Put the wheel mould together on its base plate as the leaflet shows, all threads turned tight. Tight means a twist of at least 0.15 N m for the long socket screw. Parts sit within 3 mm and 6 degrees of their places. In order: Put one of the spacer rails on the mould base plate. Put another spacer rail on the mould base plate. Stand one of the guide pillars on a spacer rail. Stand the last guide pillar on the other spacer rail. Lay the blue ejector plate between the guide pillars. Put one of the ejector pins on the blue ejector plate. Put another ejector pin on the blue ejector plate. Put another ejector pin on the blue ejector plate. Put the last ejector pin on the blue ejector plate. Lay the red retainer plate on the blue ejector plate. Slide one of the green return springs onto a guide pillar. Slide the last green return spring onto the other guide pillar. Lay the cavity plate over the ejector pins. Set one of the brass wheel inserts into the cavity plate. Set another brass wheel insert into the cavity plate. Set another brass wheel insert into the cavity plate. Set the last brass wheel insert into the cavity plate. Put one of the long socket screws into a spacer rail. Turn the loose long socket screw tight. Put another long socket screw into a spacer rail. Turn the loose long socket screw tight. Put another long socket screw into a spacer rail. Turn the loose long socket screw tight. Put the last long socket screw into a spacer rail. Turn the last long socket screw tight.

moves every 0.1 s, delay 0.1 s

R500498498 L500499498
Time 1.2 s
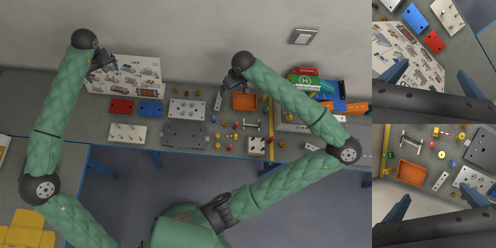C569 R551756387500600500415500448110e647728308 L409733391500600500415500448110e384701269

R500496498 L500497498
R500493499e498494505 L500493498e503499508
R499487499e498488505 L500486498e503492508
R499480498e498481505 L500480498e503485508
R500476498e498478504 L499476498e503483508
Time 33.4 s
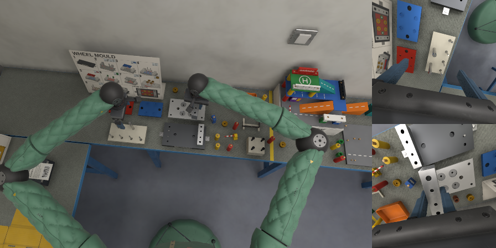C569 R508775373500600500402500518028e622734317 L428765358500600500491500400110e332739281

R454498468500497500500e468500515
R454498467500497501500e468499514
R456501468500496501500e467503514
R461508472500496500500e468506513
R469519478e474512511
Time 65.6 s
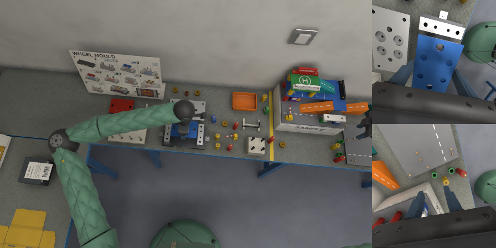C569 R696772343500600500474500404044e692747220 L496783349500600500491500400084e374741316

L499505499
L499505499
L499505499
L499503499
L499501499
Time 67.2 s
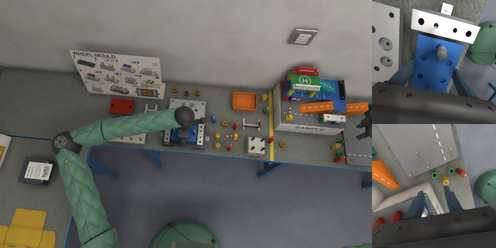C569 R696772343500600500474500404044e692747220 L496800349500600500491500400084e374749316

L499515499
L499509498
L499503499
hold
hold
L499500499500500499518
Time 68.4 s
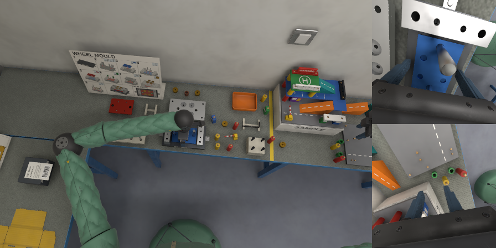C569 R696772343500600500474500404044e692747220 L496807349500600500491500400102e373753316

L500489499
L499478499
L499466499
L498458499
L496454499
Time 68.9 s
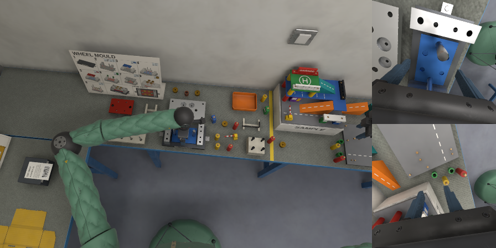C569 R696772343500600500474500404044e692747220 L496797349500600500491500400102e373749316

L489460498
L479470497
L467481496
L456490494e470497481
L450496494e463501476
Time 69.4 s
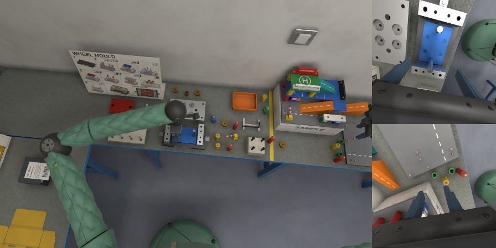C569 R696772343500600500474500404044e692747220 L486782348501600500491500400102e367742312

L447498493e462503473
L447499493e464505472
L447499493500500501500e464504470
L448499494
L449501494
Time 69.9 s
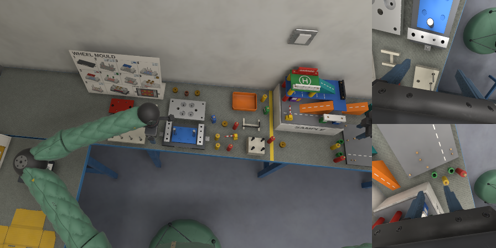C569 R696772343500600500474500404044e692747220 L459781344500600500491500400102e346742296

L454505495
L464509495
L476511497
L488510498
L495508499
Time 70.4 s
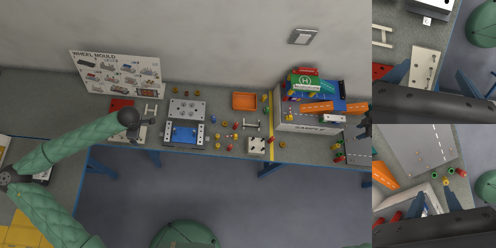C569 R696772343500600500474500404044e692747220 L440785343500600500491500400102e332746281

L498503499
hold
hold
hold
L499503499500500500460
L499509499500500500460
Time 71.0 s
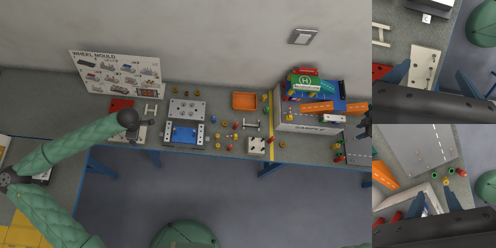C569 R696772343500600500474500404044e692747220 L440787342500600500491500400102e331747280

L499517499500500500460e501505502
L499522499500500500460
L499522499500500500460
L500520499500500499462
L500514499
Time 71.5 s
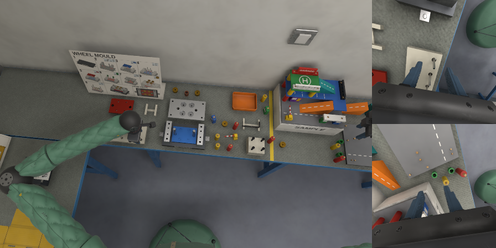C569 R696772343500600500474500404044e692747220 L440797342500600500491500400041e331750280

L499509499
hold
L499500499
hold
hold
L499499499501500500476
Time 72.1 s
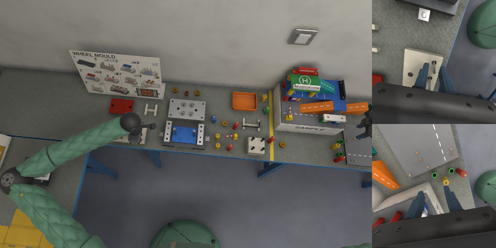C569 R696772343500600500474500404044e692747220 L440801342500600500491500400024e330752279

hold
hold
hold
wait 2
L499496499
L499491499
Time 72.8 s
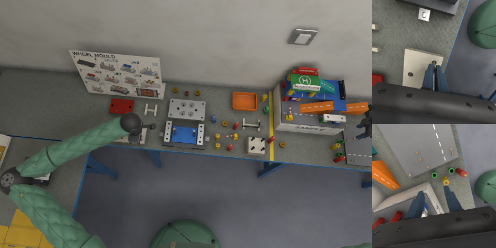C569 R696772343500600500474500404044e692747220 L440801342500600500491500400005e330752279

L499483499
L500476499
L500466499
L500457499e507480507
L503453500
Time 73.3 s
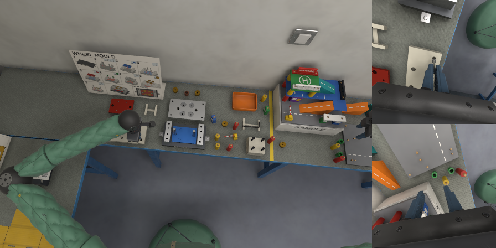C569 R696772343500600500474500404044e692747220 L440791342500600501491501400005e331748280

L511454502
L522464504
L534476506
L543486507
L550493509e541492539
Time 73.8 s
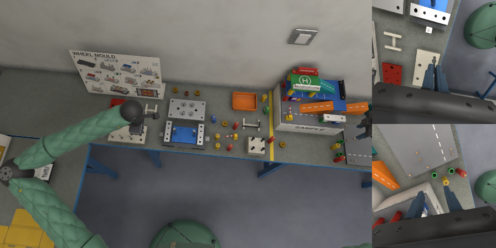C569 R696772343500600500474500404044e692747220 L449772344500600500491500400005e338739288

L551498509500500500500
L552499509
L551499508
L551499509
L551499509e550496531
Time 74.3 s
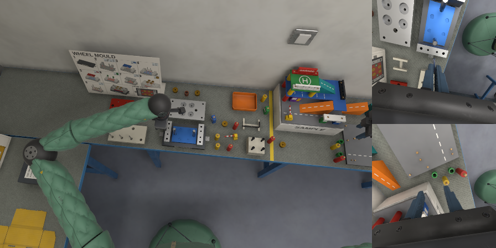C569 R696772343500600500474500404044e692747220 L475771349500600500491500400005e359736306

L549499508
L542502506
L532510505
L520521504
L509532501
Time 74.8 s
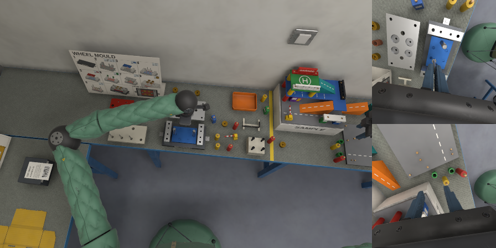C569 R696772343500600500474500404044e692747220 L499773354500600500491500400005e379735318

L502537500
L500536499
L499527499
L499518498
L499508499
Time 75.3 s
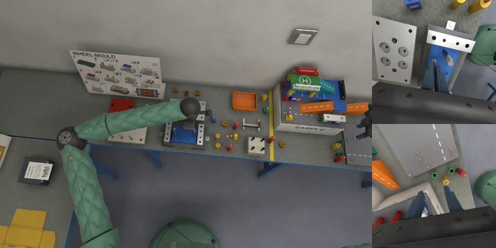C569 R696772343500600500474500404044e692747220 L502790355500600500491500400005e381744319

L499503499
hold
hold
hold
L499501499
L499505499
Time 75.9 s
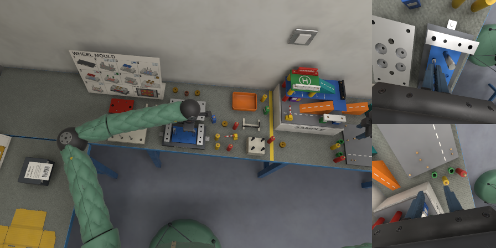C569 R696772343500600500474500404044e692747220 L502793355500600500491500400005e381746319

L499506499
L499505499
L499503499
hold
hold
L499500499500500500519
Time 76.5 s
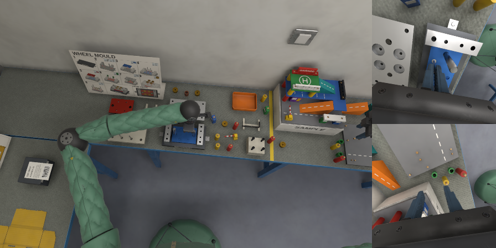C569 R696772343500600500474500404044e692747220 L502795355500600500491500400005e380747319

hold
hold
hold
L499494499e505495502
L499488499e505493502
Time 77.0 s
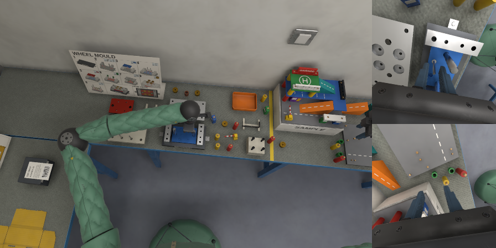C569 R696772343500600500474500404044e692747220 L502796355500600500491500400024e380747319

L498478499
L497470499
L491468498
L483475496
L470484495
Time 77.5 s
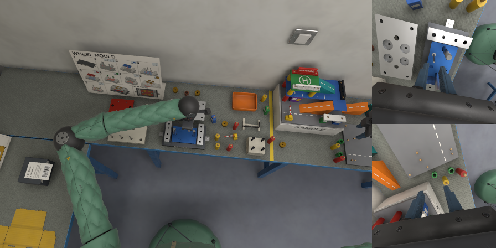C569 R696772343500600500474500404044e692747220 L500784354500600500491500400024e379741319

L458492493
L451497492
L447499491
L447499491e461503474
L447499491e462501472
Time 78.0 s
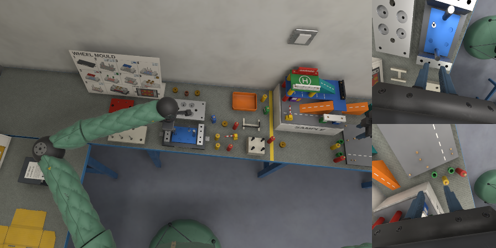C569 R696772343500600500474500404044e692747220 L477781351500600500491500400024e361741308

L447498492
L446499492
L447499492
L447499492
L447501491
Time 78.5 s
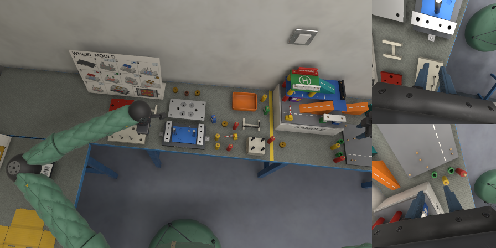C569 R696772343500600500474500404044e692747220 L450781347500600500491500400024e340742291

L450505491e471505466
L458511493e478505472
L470517495
L482520497
L492515499
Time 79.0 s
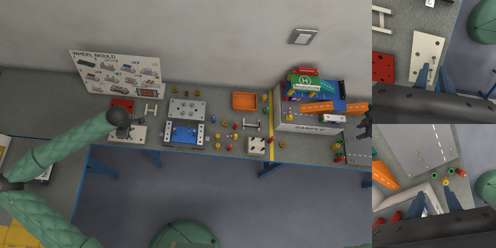C569 R696772343500600500474500404044e692747220 L429787344500600500491500400024e326745273

L497509499
L499503499
hold
hold
L499504499
L499511499
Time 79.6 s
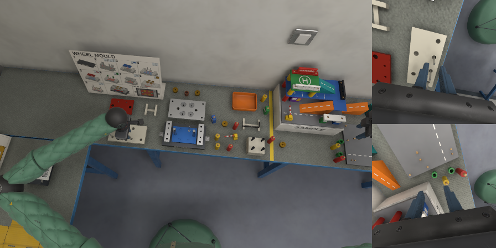C569 R696772343500600500474500404044e692747220 L427791344500600500491500400024e324748271

L499518499
L499520499
L499518499
L499511499
L499504499
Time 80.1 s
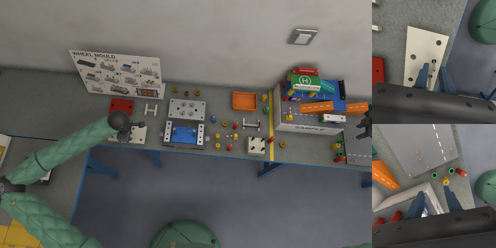C569 R696772343500600500474500404044e692747220 L427799344500600500491500400024e324751271

L500501499
hold
hold
L499499499500500500476
hold
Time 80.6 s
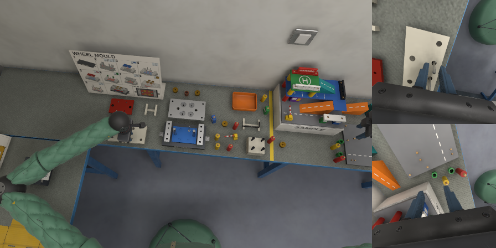C569 R696772343500600500474500404044e692747220 L428801344500600500491500400024e324752271

hold
hold
L499498499
L499493499
L499488499
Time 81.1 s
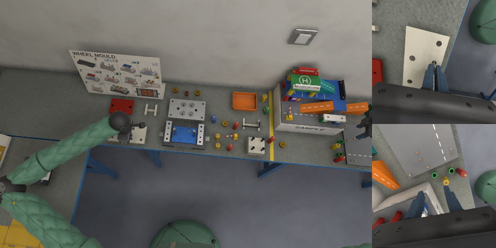C569 R696772343500600500474500404044e692747220 L428800344500600500491500400005e324752271

L499480499
Re499501506 L499473499e503488505
L500462499
L501453499
L507453499
